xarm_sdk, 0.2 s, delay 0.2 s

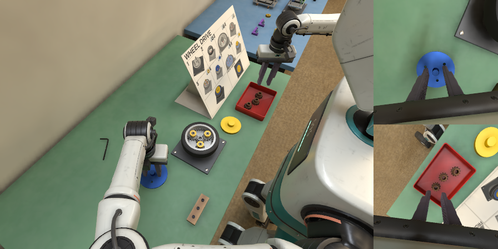R 329 -376 94, 0 0 -100, 84 54 0, 28. L 490 191 19, 0 0 -100, -85 -53 0, 38. Base. Camera 229 361 730, 32 -47 -82, -83 -56 0
right.set_servo_cartesian([328.9, -376.1, 93.9, -179.9, 0.0, 122.4])
right.set_gripper_position(186)
left.set_servo_cartesian([490.0, 190.5, 19.0, 179.8, 0.1, -57.8])
left.set_gripper_position(251)
base.move(0.0, 0.0, 0.0)

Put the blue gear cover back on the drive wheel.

right.set_servo_cartesian([328.9, -376.2, 93.8, -179.9, 0.0, 122.4])
left.set_servo_cartesian([490.0, 190.5, 19.0, 179.8, 0.0, -57.7])
left.set_gripper_position(0)
